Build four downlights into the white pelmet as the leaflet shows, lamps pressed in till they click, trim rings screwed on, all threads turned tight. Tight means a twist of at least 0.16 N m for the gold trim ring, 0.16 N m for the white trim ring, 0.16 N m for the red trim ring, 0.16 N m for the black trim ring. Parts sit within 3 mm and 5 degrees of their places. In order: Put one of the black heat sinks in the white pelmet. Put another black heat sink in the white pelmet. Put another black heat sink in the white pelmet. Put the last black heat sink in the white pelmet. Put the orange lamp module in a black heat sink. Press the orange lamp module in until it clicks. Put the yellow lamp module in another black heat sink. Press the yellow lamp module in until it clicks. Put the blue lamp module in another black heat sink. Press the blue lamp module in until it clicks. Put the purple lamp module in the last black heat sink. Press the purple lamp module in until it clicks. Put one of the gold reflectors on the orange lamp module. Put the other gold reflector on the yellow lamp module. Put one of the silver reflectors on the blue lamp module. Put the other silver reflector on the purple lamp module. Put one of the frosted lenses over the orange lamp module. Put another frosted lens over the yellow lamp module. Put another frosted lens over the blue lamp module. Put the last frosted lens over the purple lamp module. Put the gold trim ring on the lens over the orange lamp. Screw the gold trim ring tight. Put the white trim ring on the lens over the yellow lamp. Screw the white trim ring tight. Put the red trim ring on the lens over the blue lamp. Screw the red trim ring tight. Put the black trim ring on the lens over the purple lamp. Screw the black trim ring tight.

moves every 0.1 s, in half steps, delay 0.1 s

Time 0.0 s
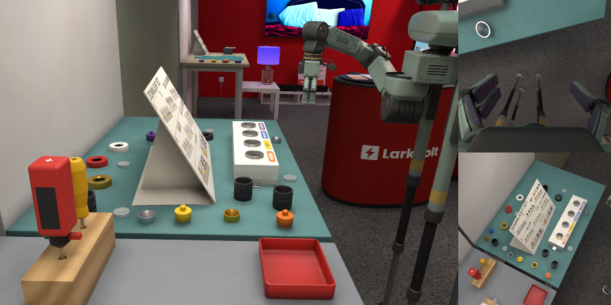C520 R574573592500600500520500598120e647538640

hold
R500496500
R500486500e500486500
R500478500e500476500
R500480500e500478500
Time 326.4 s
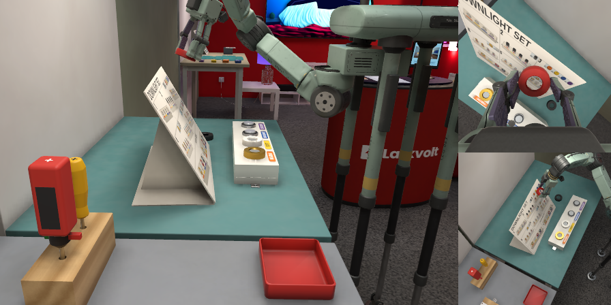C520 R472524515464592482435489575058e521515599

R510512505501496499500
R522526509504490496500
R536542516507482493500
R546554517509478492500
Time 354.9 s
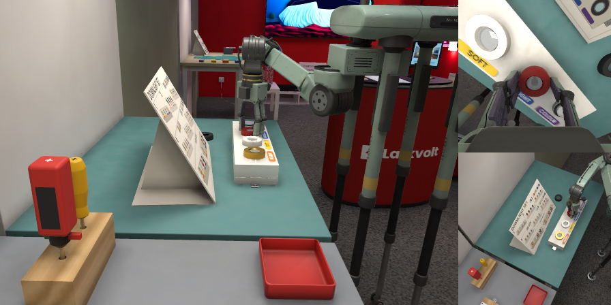C520 R519586540500600500432500574058e534533629

R503500500500552500500e503496500
R503500500500528500500
hold
hold
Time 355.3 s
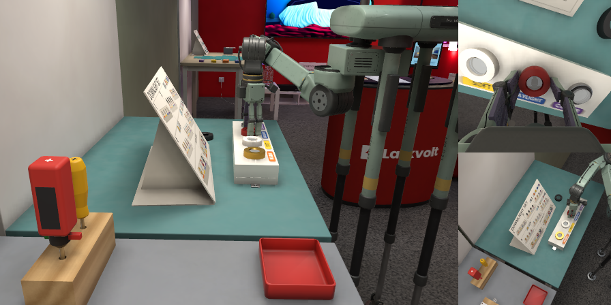C520 R519586540500600500467500595058e535532629

R500500500500500500500
hold
hold
hold
R500500500500500500514
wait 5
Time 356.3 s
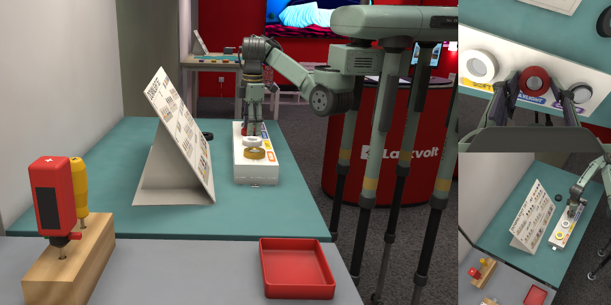C520 R519586540500600500468500595058e535532629

hold
hold
hold
hold
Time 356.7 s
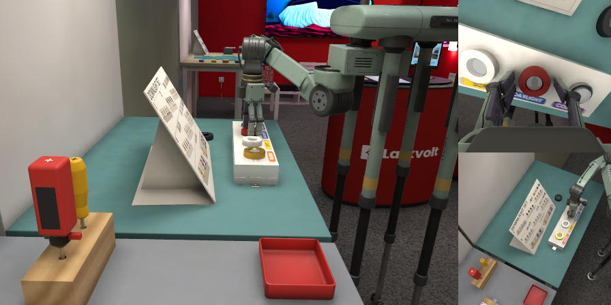C520 R519586540500600500468500595072e535532629

R499484501
R493472507500502500500
R474472522500508500500
R455484537501512499500
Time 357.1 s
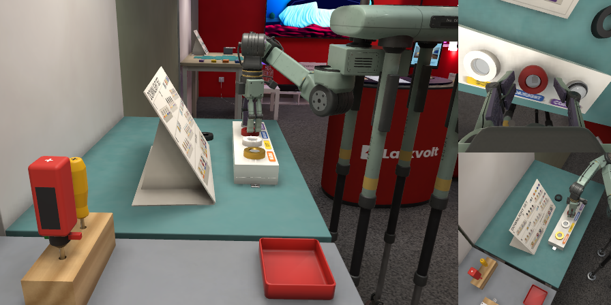C520 R518582541499600500469500595072e535531629

R436494549501514499500
R424500557500518500503e520514522
R421506559500518500500e519510518
R421510562501518501500
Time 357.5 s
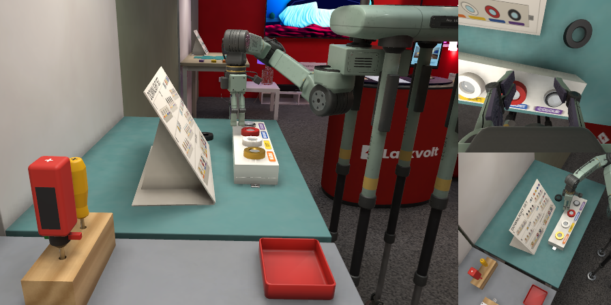C520 R504581551500600499480501598075e539534633

R423520561501518501500
R426526558501520501500
R440526547501516501500
R453524535501512501500
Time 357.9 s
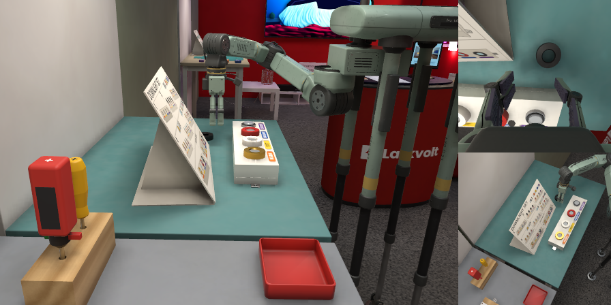C520 R489585563501600500493500600075e540538636

R471518522
R485510511500504503500
R494502503
hold
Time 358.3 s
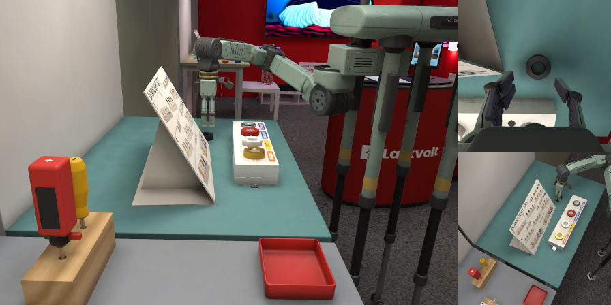C520 R483588568500600500498500600075e540540637

R500500500
hold
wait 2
R494512503
R488526505e497506500
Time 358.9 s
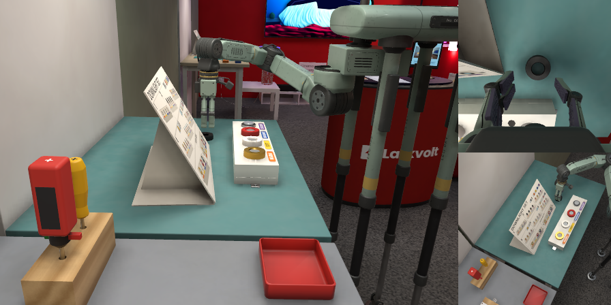C520 R483588568500600500498500600075e540541637

R486540508
R485546511
R490540507
R496528501500500500500
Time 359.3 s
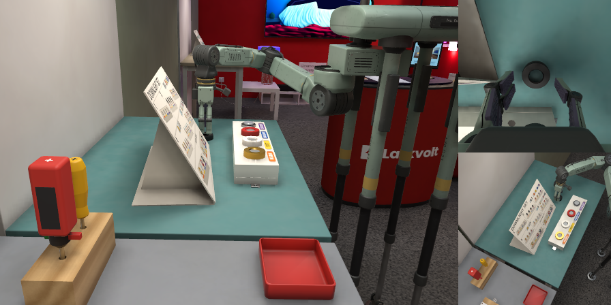C520 R481596569500600500498500600075e540544637

R501516499
R500508500
R499504501
hold
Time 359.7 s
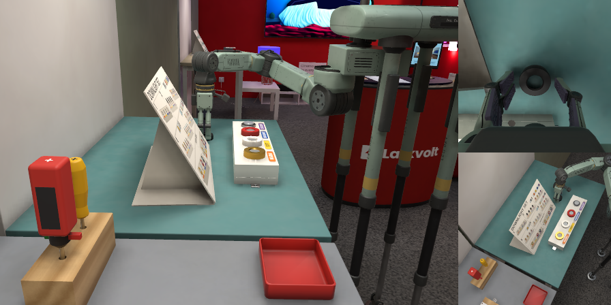C520 R480600569500600500498500600075e539546638

hold
R500500500500500500478
hold
hold
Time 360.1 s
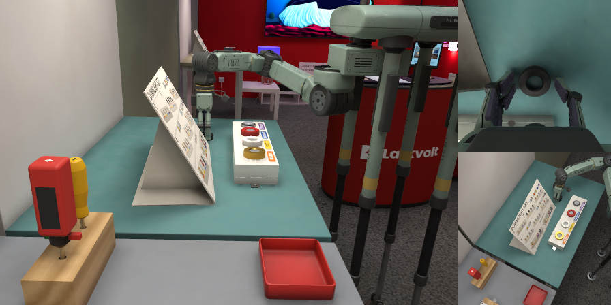C520 R480600569500600500498500600073e539546638

hold
hold
hold
hold
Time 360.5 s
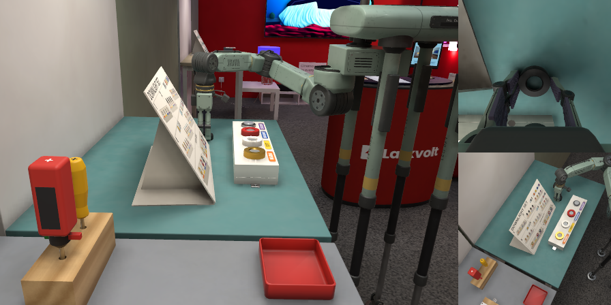C520 R480600569500600500498500600058e539546638

R501500499500500500492
hold
R500500500
hold
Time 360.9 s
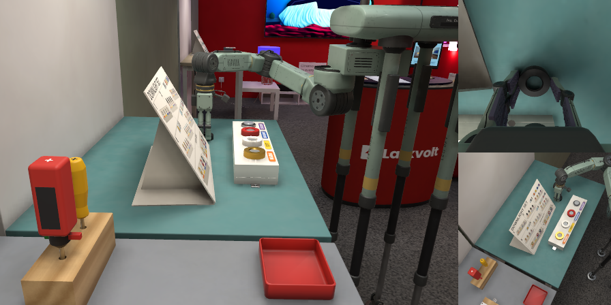C520 R480600569500600500498500600058e539546638

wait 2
R503482500500498500500
R506466497500492500500
R513458496500484500500e506478497
R520462495501476499500
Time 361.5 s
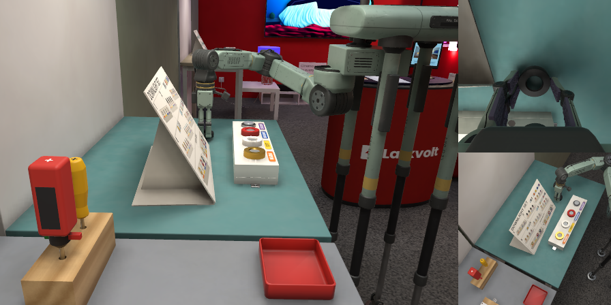C520 R481597569500600500496500600058e539545638

R524466494501468499500
R526468492500462500500
R529472493500462500500
R529472493500462500500
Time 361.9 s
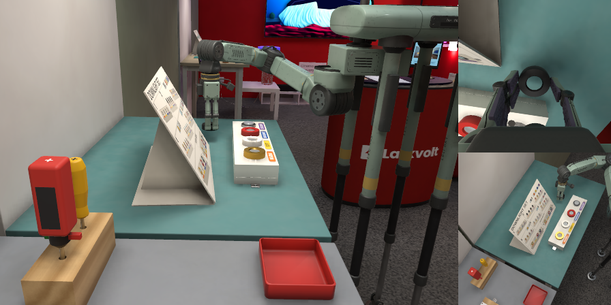C520 R485589568500600500474500597058e541543638

R530474491499462499500e507494502
R530474491499462499500e507492502
R533476491501462499500e511480500
R533476491501462499500e517472501
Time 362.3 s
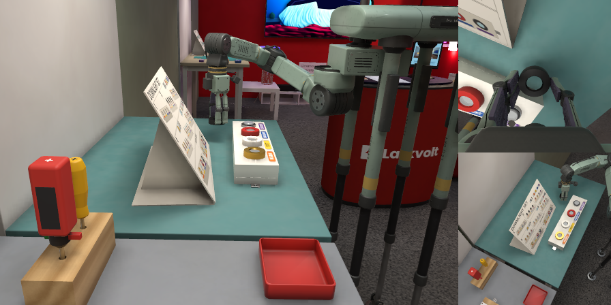C520 R492584566500600500449500586058e542542639

R533478488500462500500e514480501
R533480488500462500500e508494503
R536486489499462499500e503504503
R537490490499462499500e503508503
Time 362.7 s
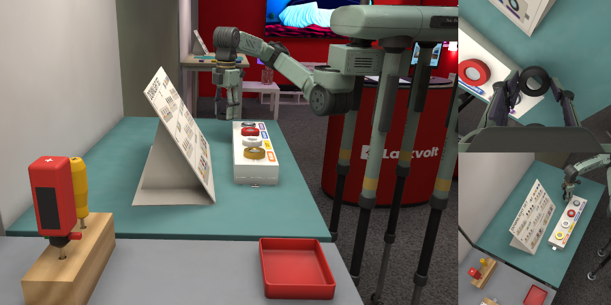C520 R499579564499600500427499568058e545538639

R539494489499462499500e510498505
R537496490500462500500e517484503
R540500490500460500500e514490503
R540502490500462500500e506506503
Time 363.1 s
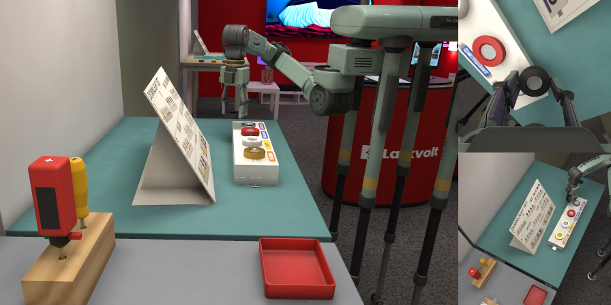C520 R507577562500600500411500546058e547537640

R540504490500462497500e500516506
R537504493500464497500e507502505
R531506493500468500500e517486503
R524504494500476500500e514488503
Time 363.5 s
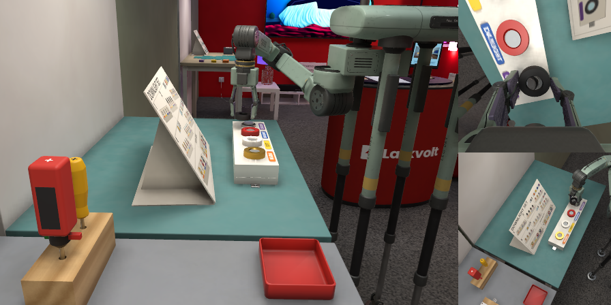C520 R515578560500600500402500520058e549539641

R516502496500484500500e506498503
R509502497499492499500
hold
R503500500500498500500
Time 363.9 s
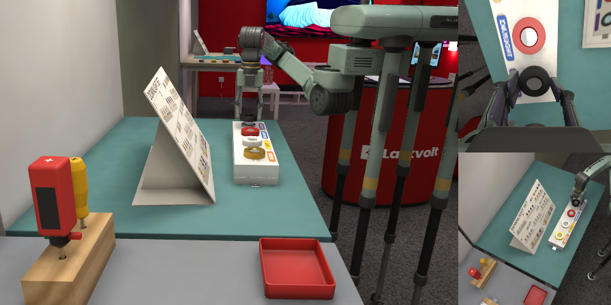C520 R518579559500600500400500507058e550537641

R500500500
R500500500
hold
hold
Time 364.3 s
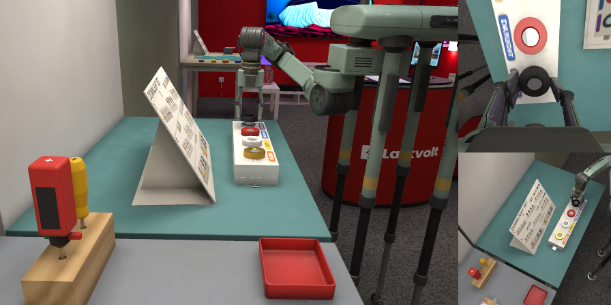C520 R519579559500600500400500506058e550537641

R501504513
R501510524
R500516530
R499518525
R499518514
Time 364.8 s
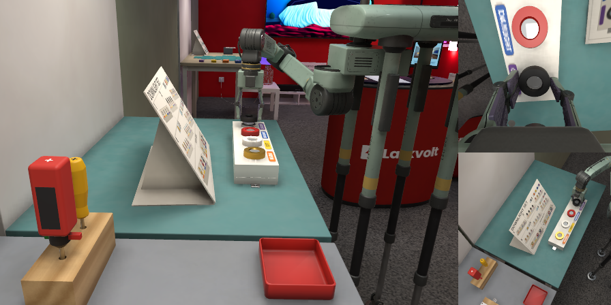C520 R519581563500600500400500506058e553541644

R500516506
R500512500
R500508500
R500504500
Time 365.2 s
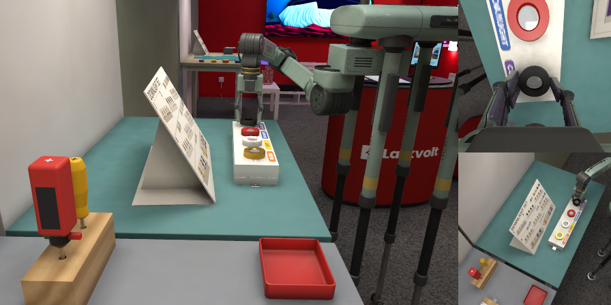C520 R519584565500600500400500506058e555543645

hold
hold
R500500500500544500500e520470498
R501500501500586500500
R501502501500606500500e544432492
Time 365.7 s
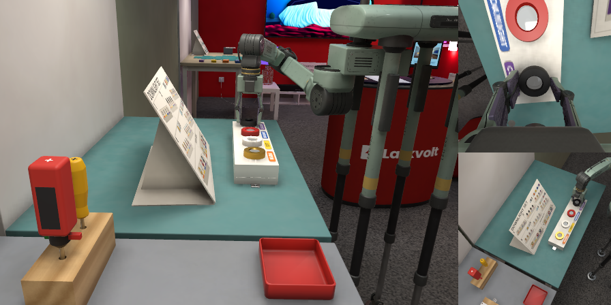C520 R519584565500600500401500516058e556542645

R501502501500606500500e531452493
R503502503500610500500e521470494
R503502503500606500500e509492497
R504502502501606499500e501500501
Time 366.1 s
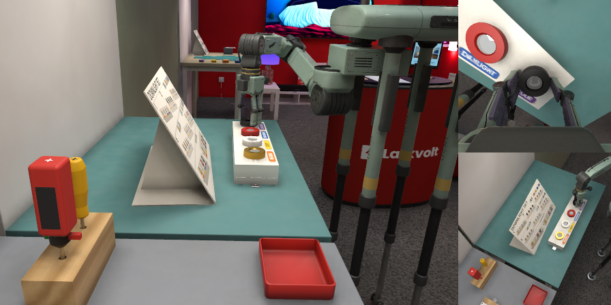C520 R519584565500600500440500580058e562532644

R504502502501608499500e500500500
R504502502501608499500e501500501
R506502500501608499500e497506503
R506502500501608499500e501500501
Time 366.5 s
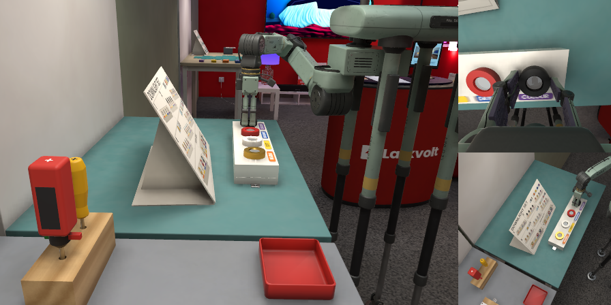C520 R519584565500600500512500599058e563531644

R506502500500606500500e504496499
R506502500500608500500e500500500
R506502497501608499500e494504503
R506502497499608499500e501498499
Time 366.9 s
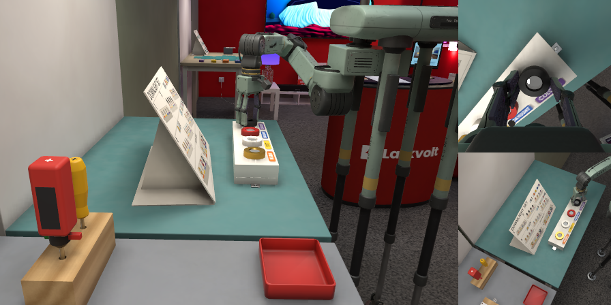C520 R519584565499600500578500563058e563531644

R506502497499602499500
R506502497499564499500
R506500497500524500500
hold
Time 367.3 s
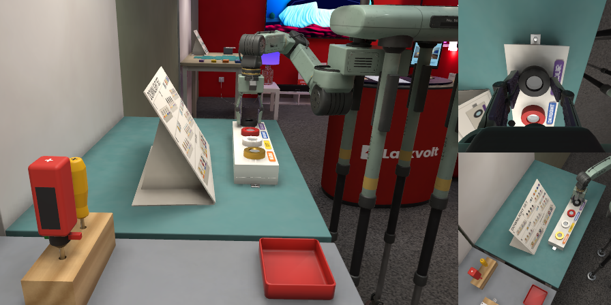C520 R519585565500600500600500502058e565528643

hold
R501500499500500500500
hold
hold
hold
R500500500500500500500
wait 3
R500500500500498500510
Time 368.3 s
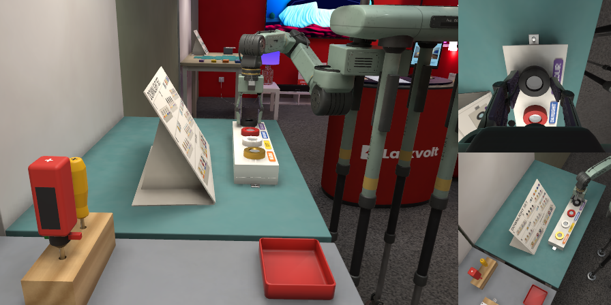C520 R519585565500600500600500500058e565527643

R501500499500494500500
R503500497500482500500
R503500497499444499500
R501502499499408499500
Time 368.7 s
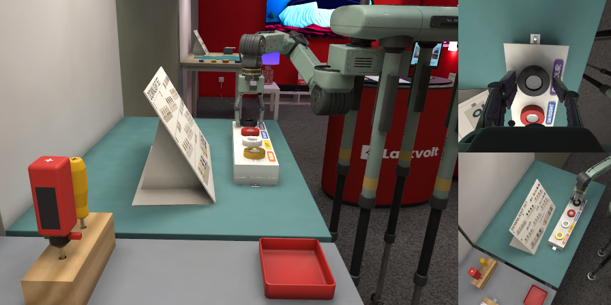C520 R519584565500600500599500510068e565528643

R500502500500390500500
R500500500501386501500e464554506
R500500500500388500500e482526501
R500500500501386499500e496498498
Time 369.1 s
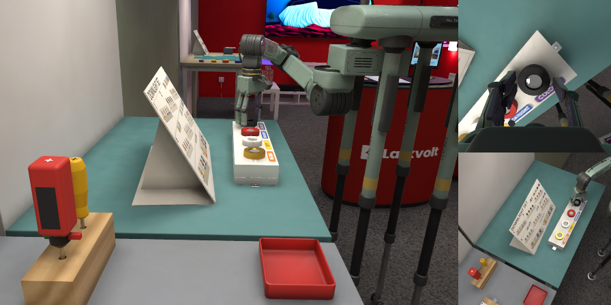C520 R519585565500600500564500577068e557541645

R500500500500384500500e503492497
R500500500500386500500e500498500
R499500501500386500500e497502500
R499500501500386500500e501494499
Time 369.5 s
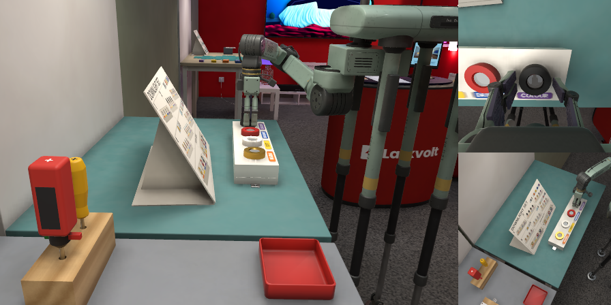C520 R519585565500600500487500599068e557541645

R500500500500386500500e497504500
R500498500500384500500e494508500
R499500499500388500500e499498499
R499500499500386500500e504490499
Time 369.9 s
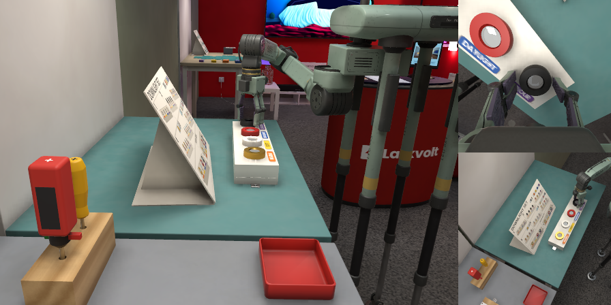C520 R519584565500600500418500558068e556542645

R500500500500386500500e501500501
R500500500500386500500e499504501
R500500500500384500500e503496500
R500500500500386500500e506492500
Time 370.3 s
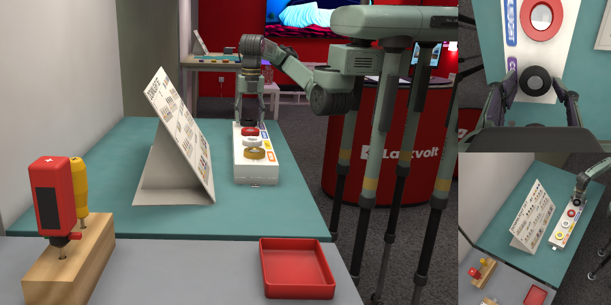C520 R519585565500600500402500480068e556542645

R500500500499386499500e497506500
R500500500499388499500e496508501
R500500500500384500500e500500500
R500500500499384501500e501498499
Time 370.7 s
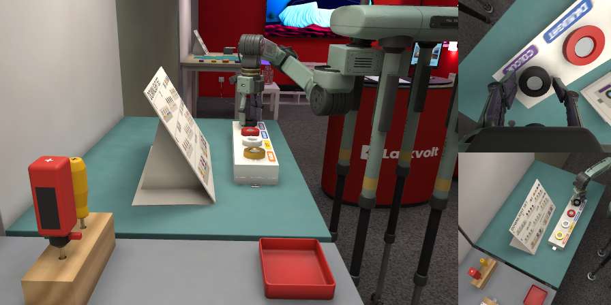C520 R519585565501600500448500414068e556542645

R500500500500386500500e500500500
R500500500500386500500e503496500
R500500500500386500500e496508501
R500500500500390500485e496508501
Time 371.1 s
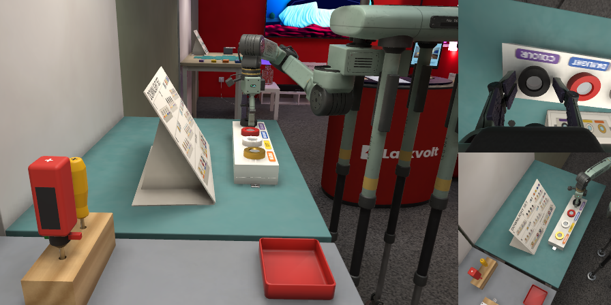C520 R519585565500600500526500404068e556542645

R500500500500418500500e494508500
R500500500500454500500
R500500500500478500500
hold
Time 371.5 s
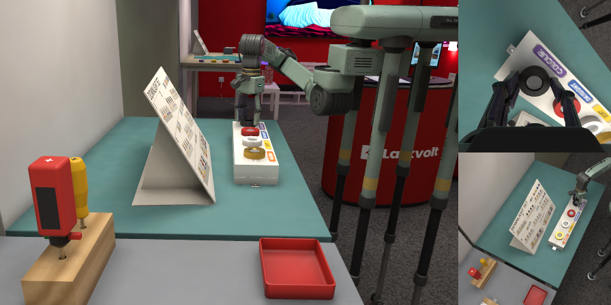C520 R519584565500600500570500429059e555544645

hold
R501500499499500499492
hold
hold
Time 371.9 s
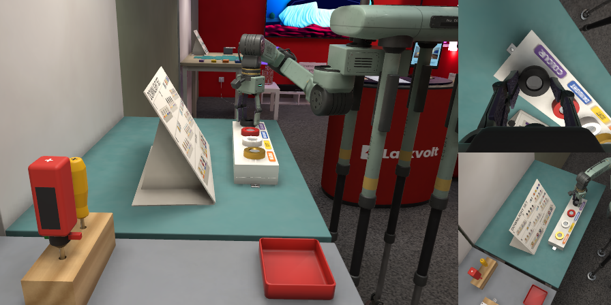C520 R519584565500600500571500430058e554544645

R501500499499548499500e518472499
R501500499500594500500e535442497
R501500499500616500500e544428492
R501500499500616500500e531450493
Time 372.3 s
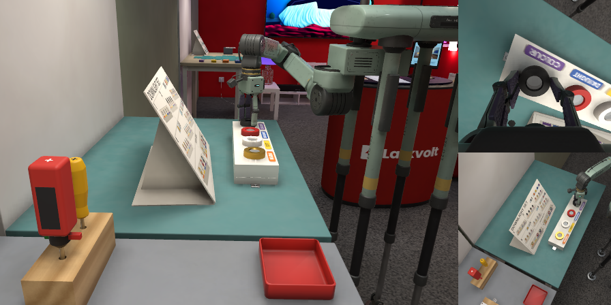C520 R519584565500600500536501407058e558539645

R500500500500616500500e517474495
R500500500500614500500e507492499
R500500500500616500500e501502501
R500500500500618500500e499504501
